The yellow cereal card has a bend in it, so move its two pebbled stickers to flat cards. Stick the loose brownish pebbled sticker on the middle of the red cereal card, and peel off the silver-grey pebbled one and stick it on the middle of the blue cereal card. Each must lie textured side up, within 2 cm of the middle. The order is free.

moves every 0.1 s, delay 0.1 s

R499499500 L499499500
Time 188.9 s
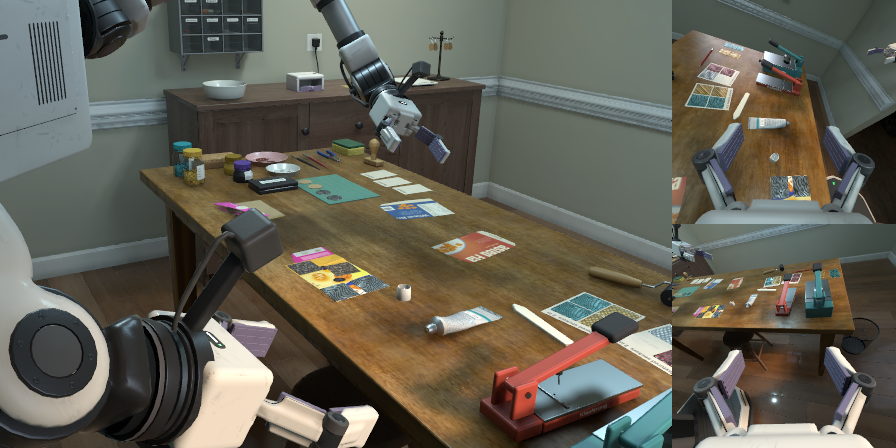C520 R496567351562543566567516427096e414484336 L537567519534541415416472453096e473482579

L498499500
L495501499501502500500
L491503496502505499500
L486506493504508498500
L480509491505512498500
L473512490507516498500
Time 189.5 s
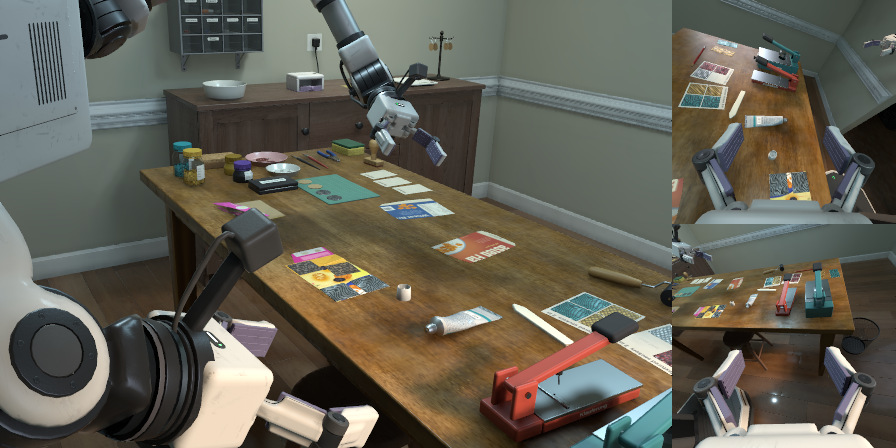C520 R496567351562543566567516427096e414484336 L534569518529543415413474457096e473481578

L467515489508519498500
L462517490509522497500
L456519491510526497500
L451521495511530497500
L447522499511533497500
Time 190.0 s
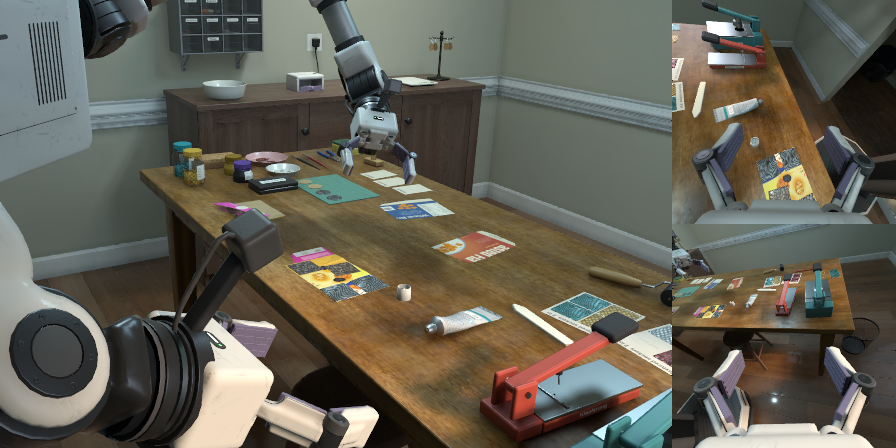C520 R496567351562543566567516427096e414484336 L518577513502554416402483486096e476481573

L443523505511536497500
L441523512511540497500
L440522520511543497500
L443520527511545498500
L447518535510547499500
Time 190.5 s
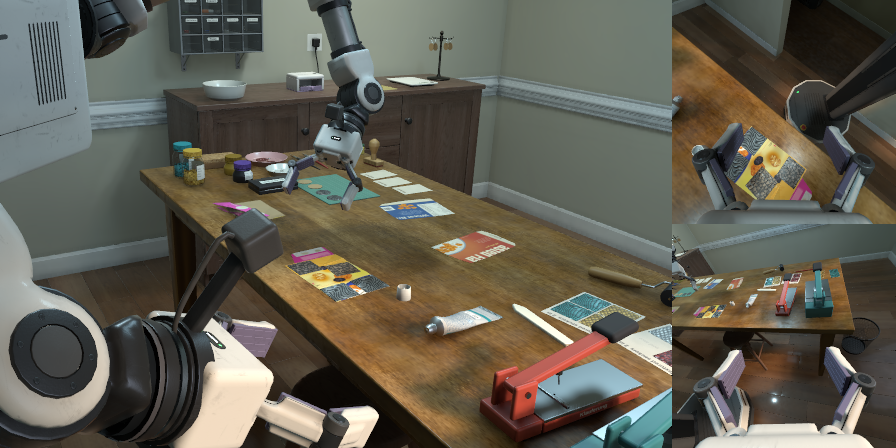C520 R496567351562543566567516427096e414484336 L487589518456571445415487551096e480480563

L453515542510549500500
L461511548509551501500
L470508552508553502500
L481505554507554504500
L492502553507553505500
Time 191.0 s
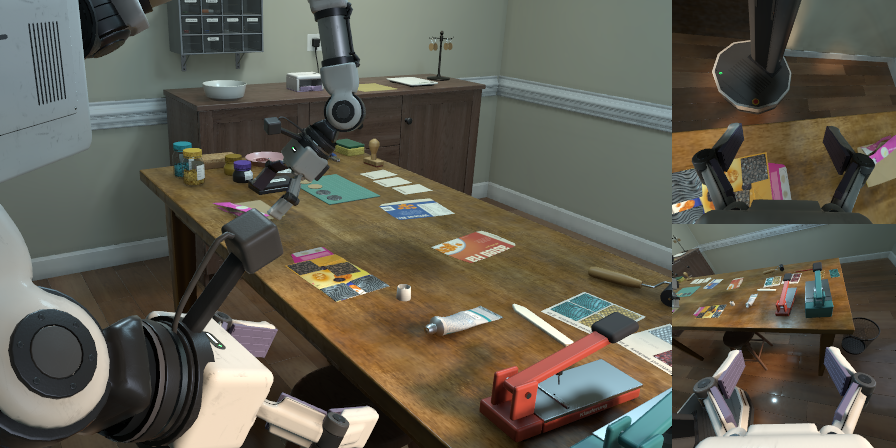C520 R496567350562543566567516427096e414484336 L468596540433574506482476596096e485481551

L503499550507554505500
L513497545506555506500
L523497538505554507500
L530498529504553508500
L535498518504552508500
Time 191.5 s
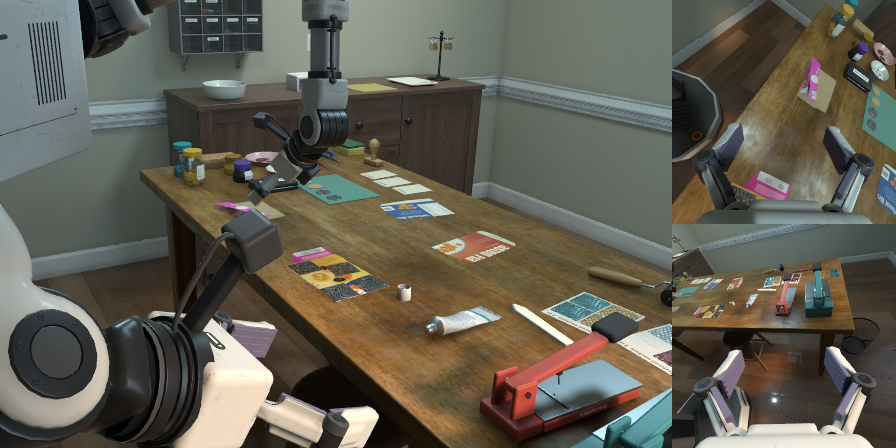C520 R496567350562543566567516427096e414484336 L473596562461566564566472569096e487483538

L538500508504551508500
L539501498503549508500
L538503489502547508500
L535505482501545508500
L531507476501542508500
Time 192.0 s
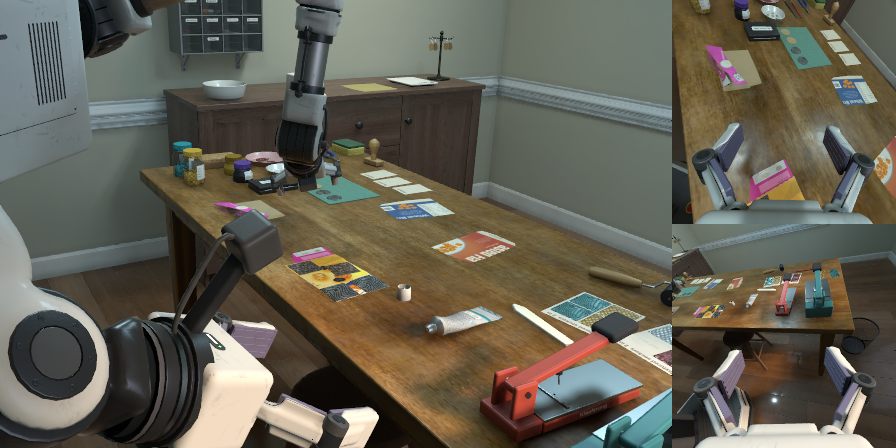C520 R496567350562543566567516427096e414484336 L492596562515560578598484494096e489486525

L526508471500539507500
L521508468500536507500
L516508467499533506500
L512508467499530505500
L507508469498527505500
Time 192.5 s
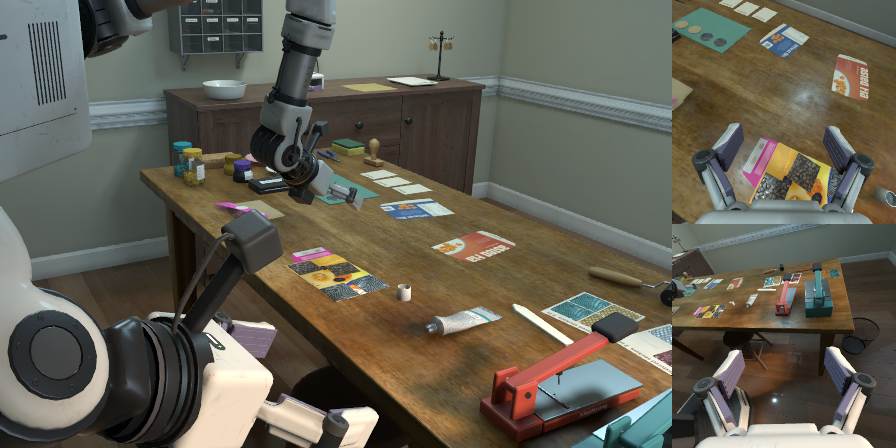C520 R496567350562543566567516427096e414484336 L503600547551564558577495436096e488489515

L504508472498523504500
L502507476498519504500
L500505480499516503500
L499503485499512502500
L499502490499508501500
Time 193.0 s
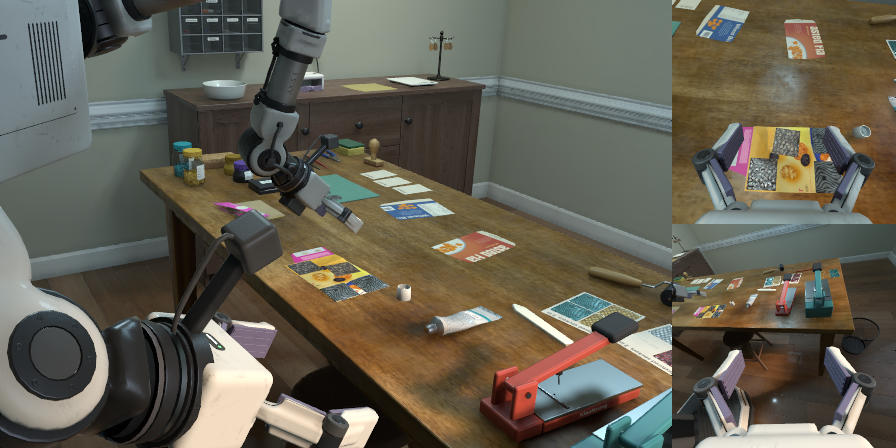C520 R496567350562543566567516427096e414484336 L505604534563568537551499414096e488491511

L499501496
hold
hold
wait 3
L499499502
hold
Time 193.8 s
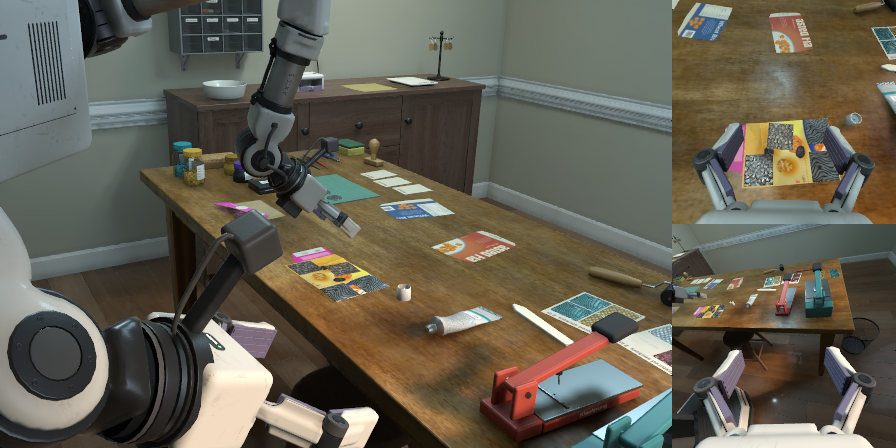C520 R496567350562543566567516427096e414484336 L505604532564569533547499412096e488491511

hold
hold
L501516503500501500463
L503532504
R499499502 L503540505
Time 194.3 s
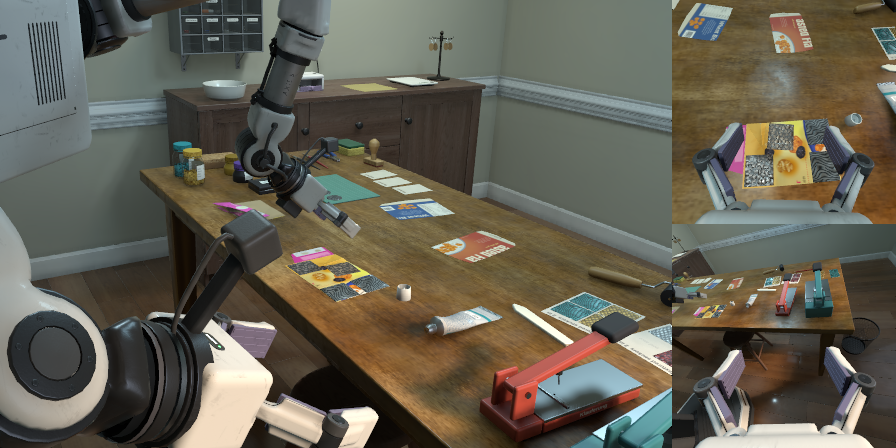C520 R496567350562543566567516427096e414484336 L505606532564569533547499412091e489492511

L503534505500501500500
L501526504
L500519502
L499512501
L499508500
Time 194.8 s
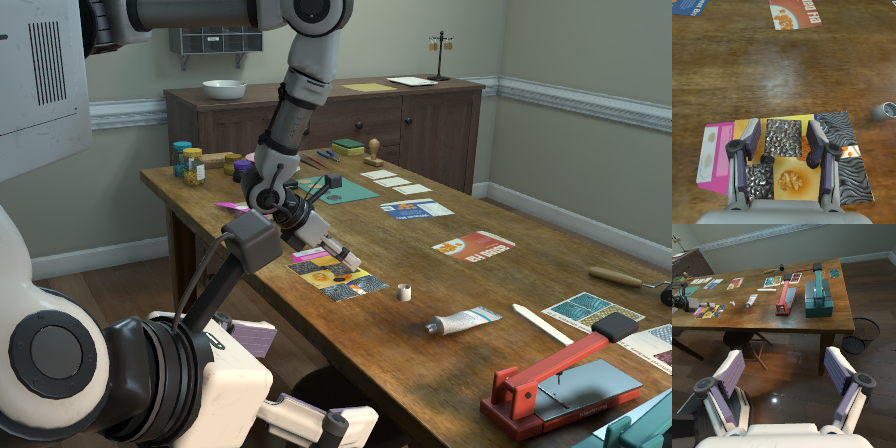C520 R496567351562543566567516427096e414484336 L507622534565569532546499411059e492509513

L499505501
L499506501499500501500
L499506501
L499506501499500501497
L499506501499500501508
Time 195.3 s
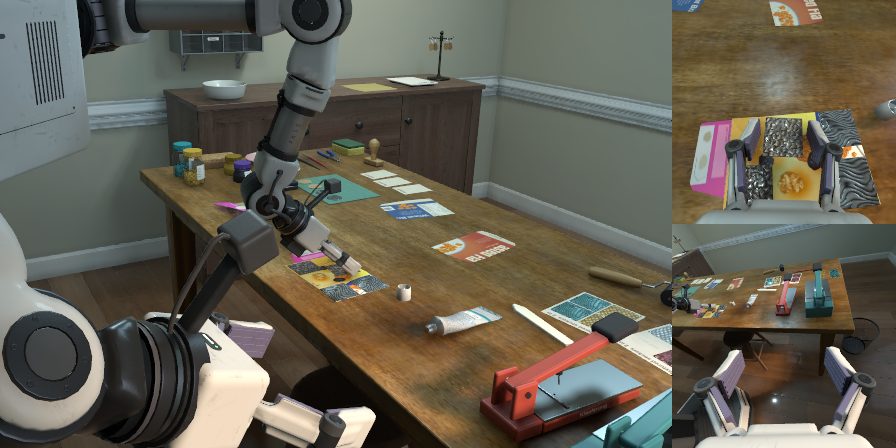C520 R496567350562543566567516427096e415484336 L507623534565569533546499411060e492511513

hold
L499506501499500502490
hold
hold
L499507502499500501506
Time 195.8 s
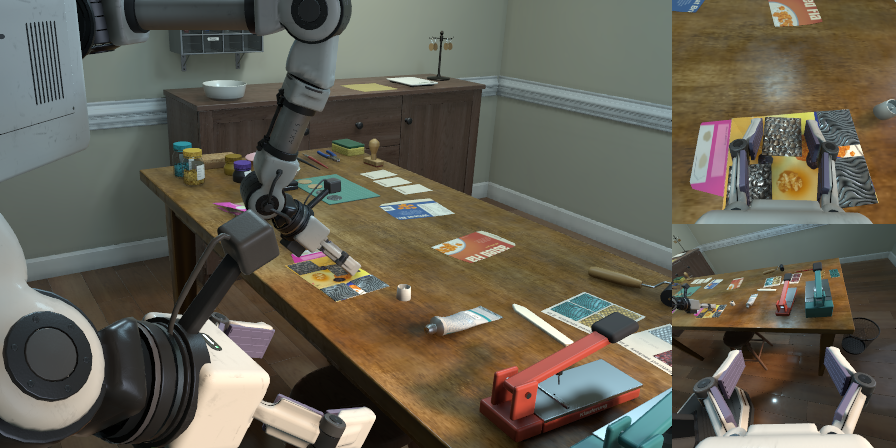C520 R496567350562543566567516427096e415484336 L506623533565569533546499411052e492511513

hold
hold
L498506502499500502497
hold
hold
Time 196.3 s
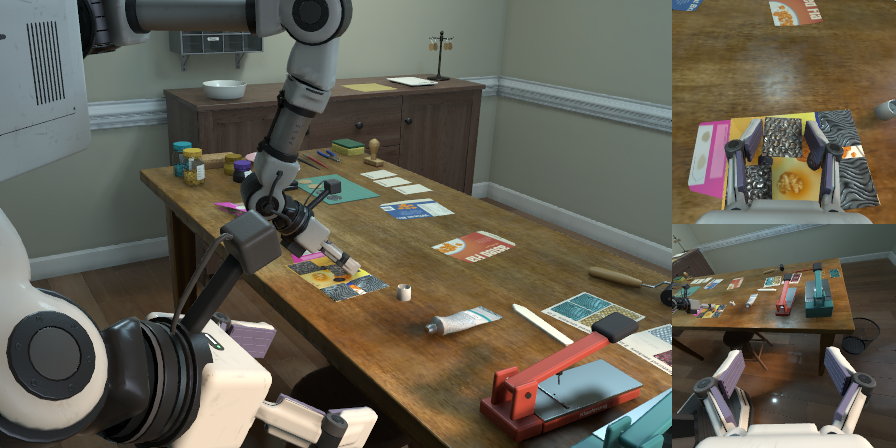C520 R496567350562543566567516427096e415484336 L507624533565569532546499411057e492511513

hold
L500500501500500500500
hold
hold
hold
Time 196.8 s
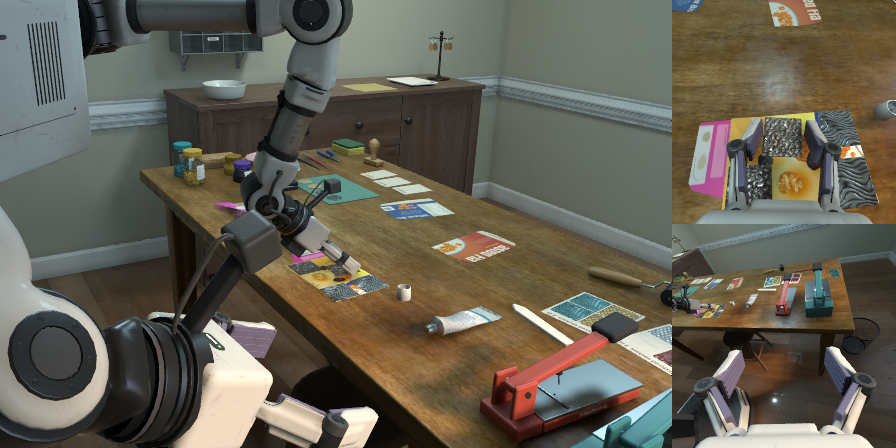C520 R496567351562543566567516427096e414484336 L507623533565568532545499411057e492511513

hold
L500503502
L500505502
hold
L500505501
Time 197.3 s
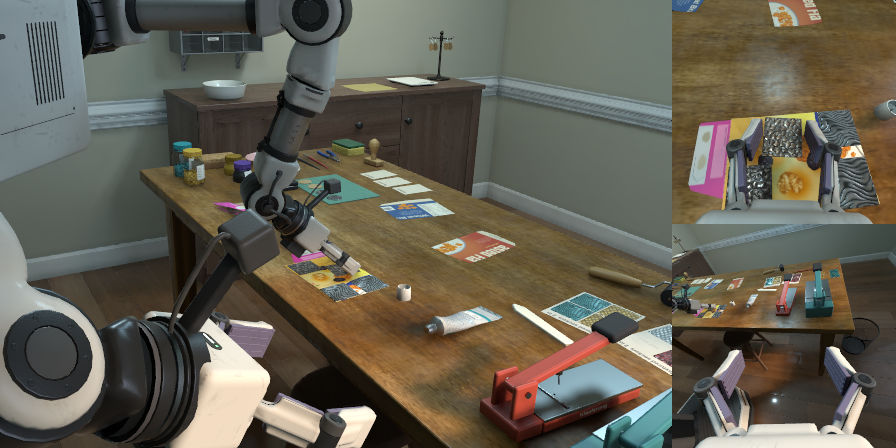C520 R496567350562543566567516427096e414484336 L507623533566568533545499411057e492511513

hold
hold
hold
L500505502499500501490
L500505502499500501490
L500506502499500501490
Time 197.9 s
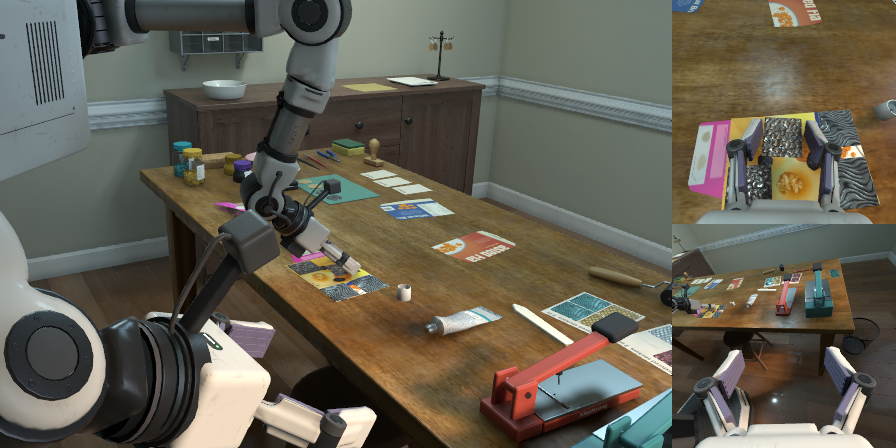C520 R496567350562543566567516427096e415484336 L506623533566568533546499411052e492511513

L501507502499500501490
hold
hold
L501507502500500501500
L501507502502500502500
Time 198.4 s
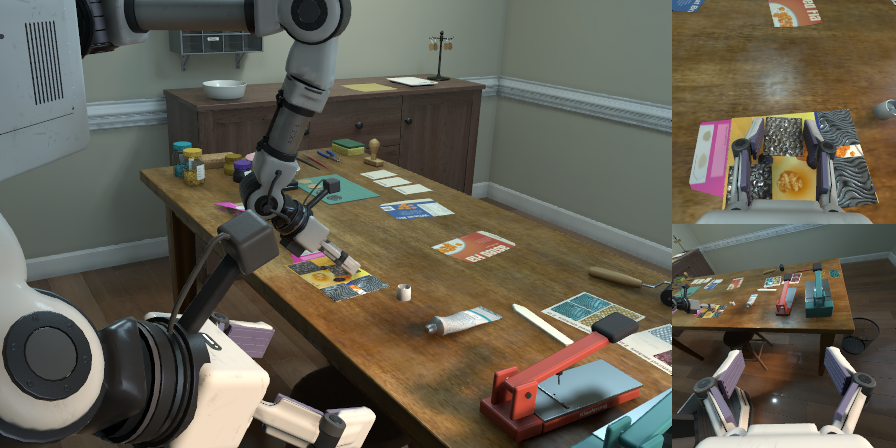C520 R496567350562543566567516427096e415484336 L507623533566568532545499411050e492511513

L501507501503500503500
L501506501505500504500
L501503501505500504500
L501497502
L501491502500500502500
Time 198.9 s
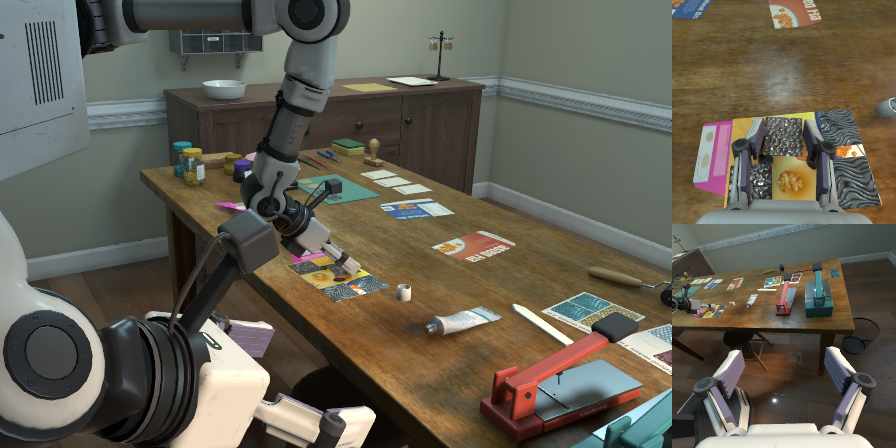C520 R496567350562543566567516427096e415484336 L507623533564568536545505411050e492510510

L500486503498500499500
L497486502497500498500
hold
L499498501
hold
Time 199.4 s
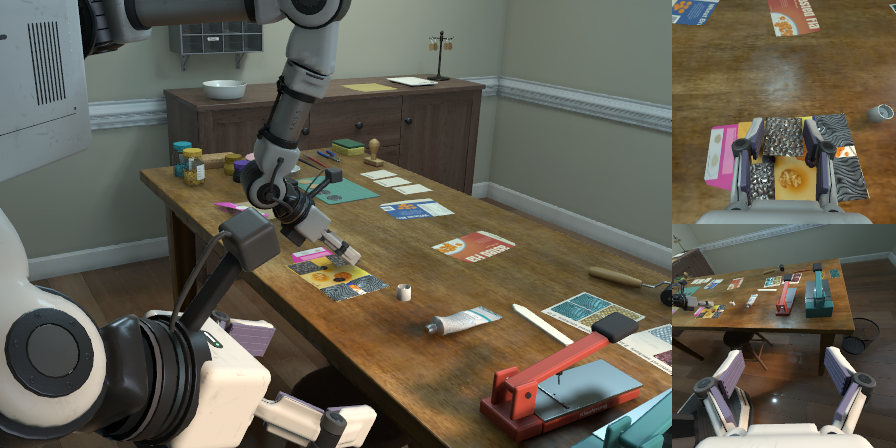C520 R496567350562543566567516427096e414484336 L507618534564569534545502411050e492505512

hold
hold
hold
L514490509500501500500
L531481516
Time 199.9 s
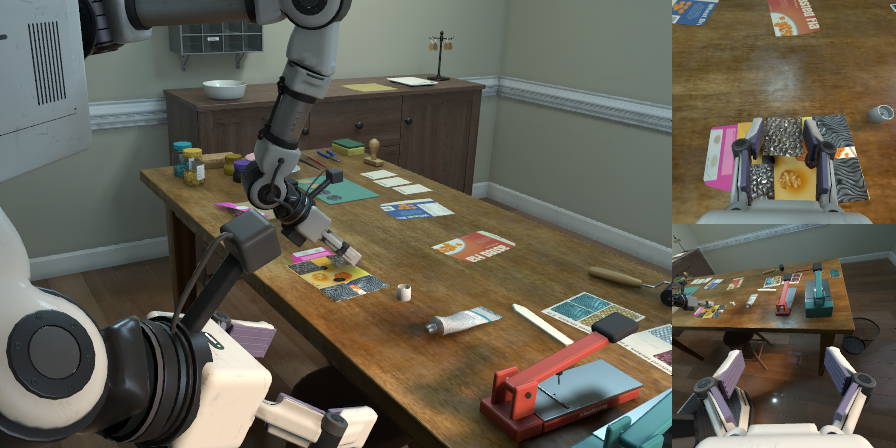C520 R496567350562543566567516427096e414484336 L509617534564568534545502411050e492504514

L543480522499502500500
L547485525499502500500
L549490526499503500500
L550493525
L550496525499502499500
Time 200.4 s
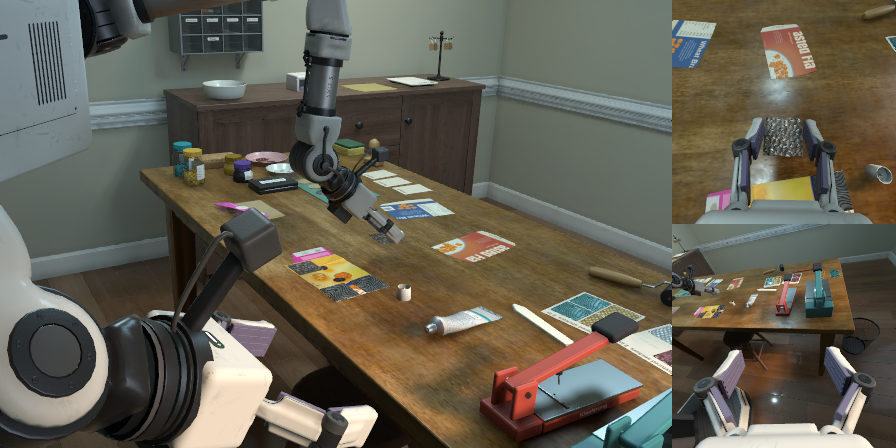C520 R496567351562543566567516427096e414484336 L530611545565569531542502409050e492495534

L550498525500503499500
L550501525500503500500
L550504525499503500500
L548508524
L547512524499502499500
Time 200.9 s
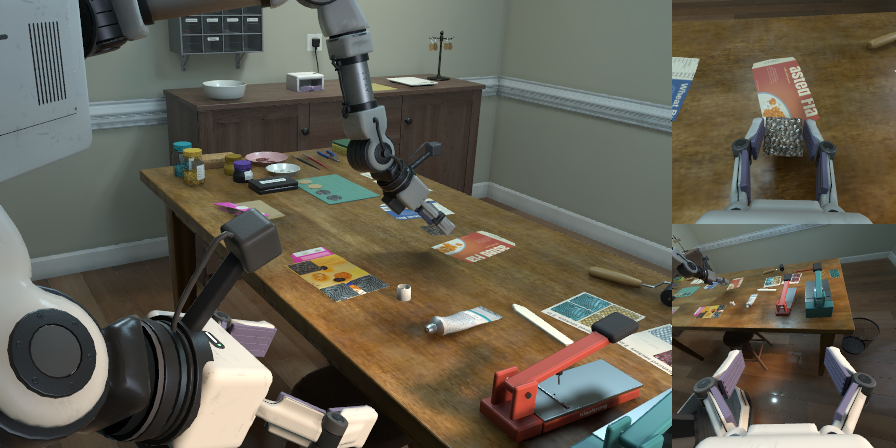C520 R496567351562543566567516427096e414484336 L559612558566570528538501408050e491501547

L541518520500502499500
L534522517500502499500
L521522510
L509519505
L502514501
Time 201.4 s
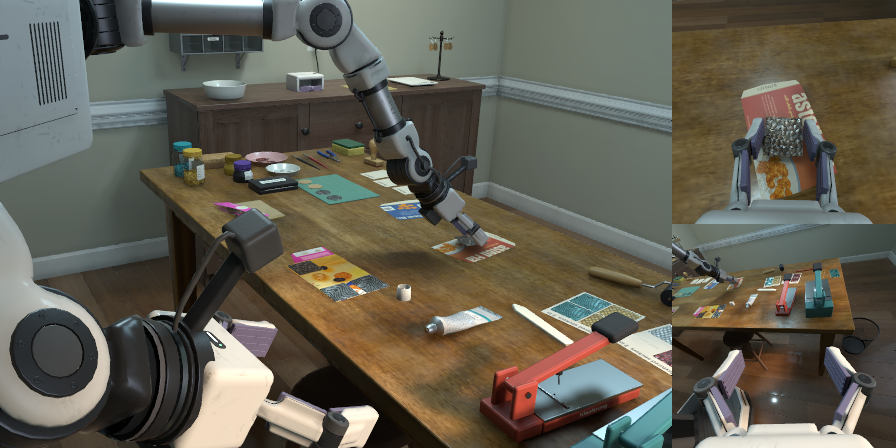C520 R496567351562543566567516427096e414484336 L574621565567570526536500407050e493516547

L499509500
hold
hold
hold
L499500501500500500500
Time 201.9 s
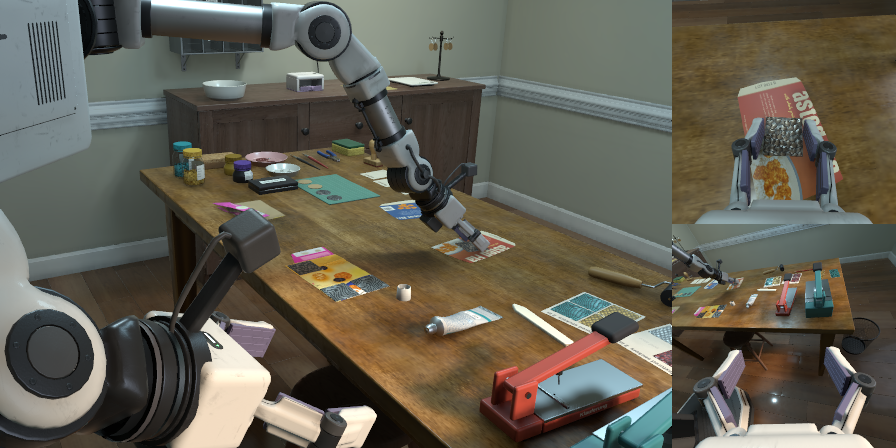C520 R496567351562543566567516427096e414484336 L574623565568569526536500407050e493521546

hold
hold
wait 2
L498500500500500500510
L498501499500500501509
L498502499
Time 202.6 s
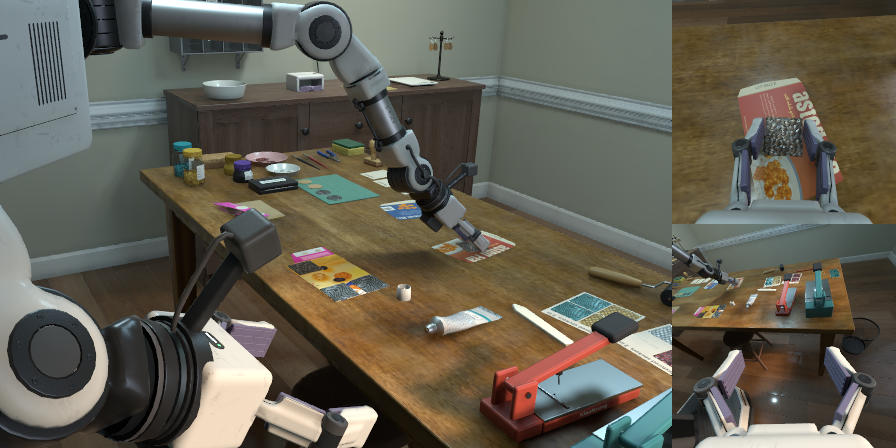C520 R496567351562543566567516427096e414484336 L574623565568569526536500407051e493520546

hold
hold
L498499501
L498496502500500499500
L499494503
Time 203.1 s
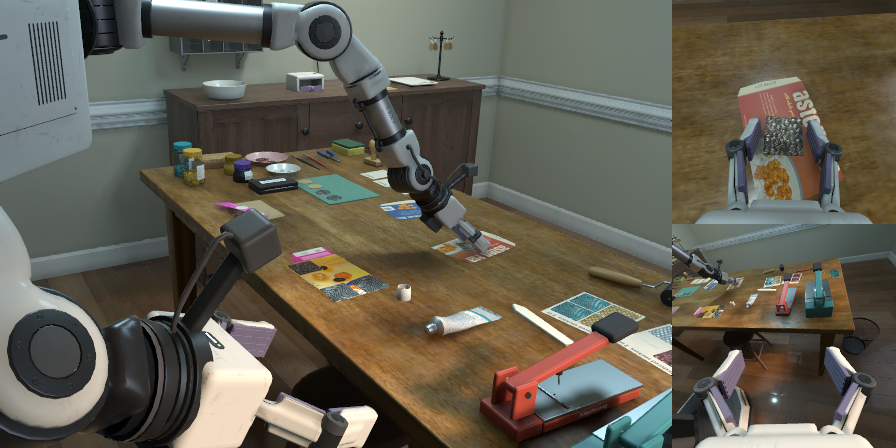C520 R496567351562543566567516427096e414484336 L574623565567569526536500407059e493520546

L498492505
L494493511501500501500
L491496516502500501500
L492500518502500501500
L493505515502500501500
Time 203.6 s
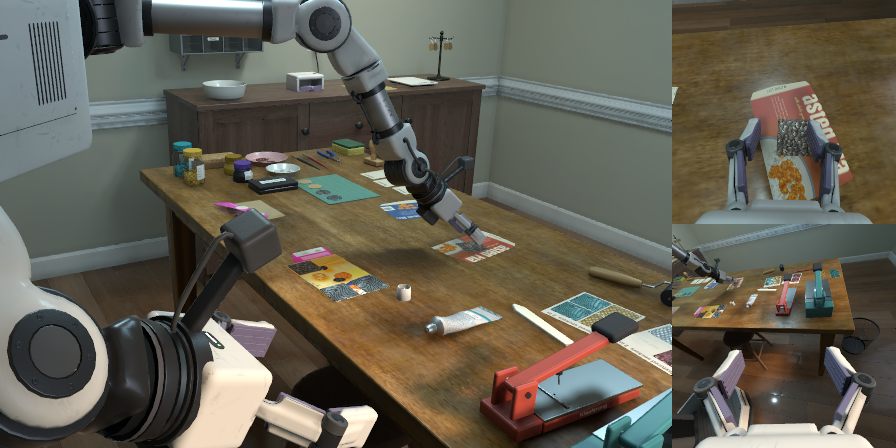C520 R496567351562543566567516427096e414484336 L572621570567569527536502407059e492517549

L496511508
L498513502
L498510500
hold
hold
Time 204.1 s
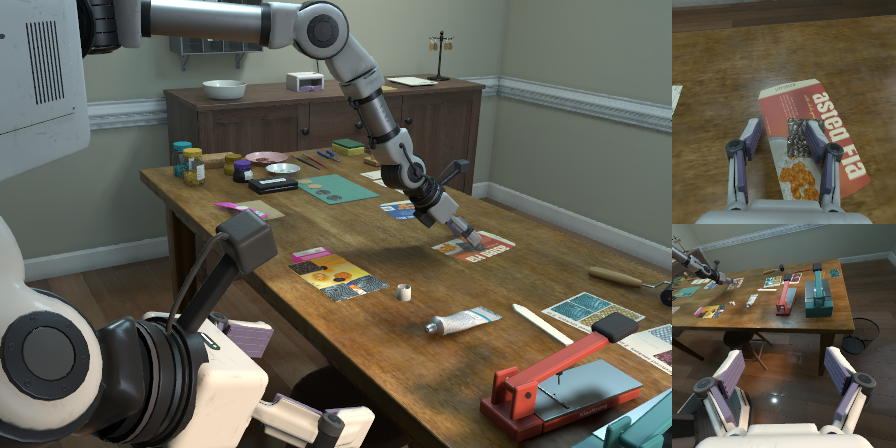C520 R496567350562543566567516427096e414484336 L572623572568568528536502407059e492521550

hold
L497500502
L496492500
L483484493501499501500
L468478486
